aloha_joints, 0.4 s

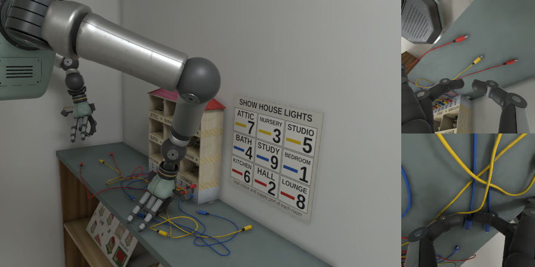R joints 68 43 -111 99 -50 -8 -58, 398 -172 1, -12 23 -97, -94 -33 4, 15, tips 0 -17 128, 23 102 130, 0 16 131, -23 103 129. L joints 87 81 -114 113 -51 -5 -21, 427 386 130, 17 -20 -97, 76 66 -1, 12, tips 0 16 129, 23 -102 129, 0 -14 131, -23 -103 129. Torso joints 874. Base. Camera -169 -1054 542, 62 74 -25, 77 -63 4
[1.524, 1.412, -1.996, 1.978, -0.886, -0.091, -0.364, 0.09, 0.000, 0.016, 0.129, 0.023, -0.102, 0.129, 0.000, -0.014, 0.131, -0.023, -0.103, 0.129, 1.188, 0.752, -1.936, 1.729, -0.866, -0.133, -1.016, 0.12, 0.000, -0.017, 0.128, 0.023, 0.102, 0.130, 0.000, 0.016, 0.131, -0.023, 0.103, 0.129, 0.874, 0.000, 0.000, 0.000]

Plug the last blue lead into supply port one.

[1.525, 1.413, -1.995, 1.980, -0.887, -0.091, -0.364, 0.10, 0.000, 0.015, 0.129, 0.023, -0.103, 0.129, 0.000, -0.014, 0.131, -0.023, -0.102, 0.129, 1.185, 0.753, -1.937, 1.730, -0.863, -0.134, -1.018, 0.02, 0.000, -0.012, 0.129, 0.023, 0.103, 0.128, 0.000, 0.008, 0.131, -0.023, 0.102, 0.130, 0.874, 0.000, 0.000, 0.000]
